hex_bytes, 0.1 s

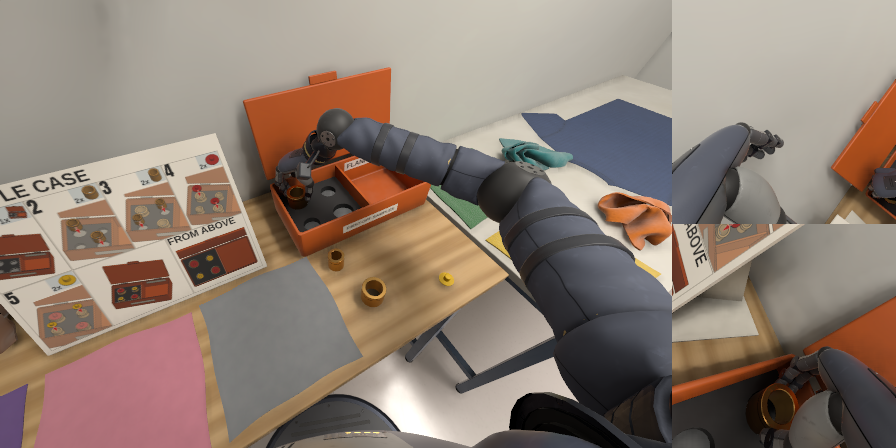R -98 456 486, 2 100 5, -92 -1 40, 40, tips 17 17 125, 24 73 126, 8 71 125, -10 43 56, -22 42 50. L -189 -15 452, 0 100 0, 14 0 -99, 96, tips 15 12 123, 21 -106 124, 4 -106 125, -13 -107 122, -28 -104 102. Base. Head -8 50. Camera 1384, 0 77 64, 100 0 0

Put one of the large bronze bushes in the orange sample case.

7FB80D805800800800BD1800800800800800800800800800800800800800800800800800800800800800000800800800800800800800800800800800800800800800800800800800800
